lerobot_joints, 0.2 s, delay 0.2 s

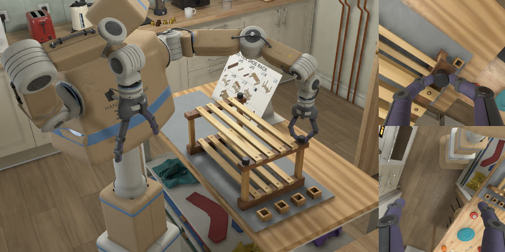R joints 144 28 -99 117 -84 50 88, 284 -199 527, 0 0 -100, 0 100 0, 126, tips 0 -74 146, 0 74 147. L joints 96 33 -128 46 -67 27 -63, 483 458 242, 0 0 -100, 98 19 0, 20, tips 0 18 145, 0 -19 145. Torso joints 752. Base. Camera 975 -862 1161, -52 67 -53, 81 59 -5
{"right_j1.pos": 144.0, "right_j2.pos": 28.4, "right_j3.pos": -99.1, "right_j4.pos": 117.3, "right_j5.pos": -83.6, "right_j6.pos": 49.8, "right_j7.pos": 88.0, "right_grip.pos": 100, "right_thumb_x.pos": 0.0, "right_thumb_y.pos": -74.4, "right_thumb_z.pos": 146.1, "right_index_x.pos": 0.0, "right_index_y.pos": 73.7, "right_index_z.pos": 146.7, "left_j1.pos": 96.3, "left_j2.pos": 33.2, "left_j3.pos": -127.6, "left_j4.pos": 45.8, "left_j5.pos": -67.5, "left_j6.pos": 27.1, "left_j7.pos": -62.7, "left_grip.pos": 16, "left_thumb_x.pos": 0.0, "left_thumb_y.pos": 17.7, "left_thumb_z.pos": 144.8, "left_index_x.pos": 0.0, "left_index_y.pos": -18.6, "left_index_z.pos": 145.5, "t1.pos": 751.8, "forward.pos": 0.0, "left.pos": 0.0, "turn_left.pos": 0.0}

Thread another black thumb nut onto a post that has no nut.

{"right_j1.pos": 144.4, "right_j2.pos": 28.2, "right_j3.pos": -99.2, "right_j4.pos": 116.8, "right_j5.pos": -83.9, "right_j6.pos": 50.1, "right_j7.pos": 87.4, "right_grip.pos": 100, "right_thumb_x.pos": 0.0, "right_thumb_y.pos": -74.4, "right_thumb_z.pos": 146.1, "right_index_x.pos": 0.0, "right_index_y.pos": 73.6, "right_index_z.pos": 146.8, "left_j1.pos": 97.3, "left_j2.pos": 33.6, "left_j3.pos": -129.3, "left_j4.pos": 47.9, "left_j5.pos": -66.1, "left_j6.pos": 27.7, "left_j7.pos": -111.3, "left_grip.pos": 4, "left_thumb_x.pos": 0.0, "left_thumb_y.pos": -12.5, "left_thumb_z.pos": 128.7, "left_index_x.pos": 0.0, "left_index_y.pos": 26.1, "left_index_z.pos": 115.8, "t1.pos": 749.0, "forward.pos": 0.1, "left.pos": -0.1, "turn_left.pos": 0.0}
